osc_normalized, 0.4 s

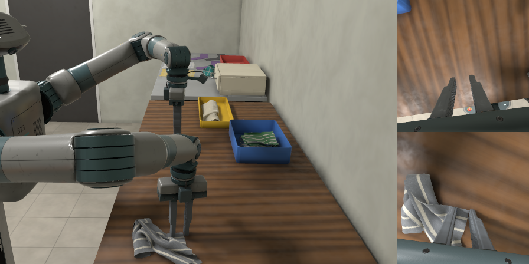R 570 -124 14, -5 -1 -100, 96 27 -5, 27. L 546 182 192, 0 0 -100, 0 -100 0, 30. Base. Camera 613 -1010 676, 0 93 -37, 100 1 2

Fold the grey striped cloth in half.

[0.000, 0.002, 0.002, -0.018, 0.043, -0.001, 0.58, 0.000, 0.000, 0.000, 0.000, 0.000, 0.000, 0.53, 0.000, 0.000, 0.000]
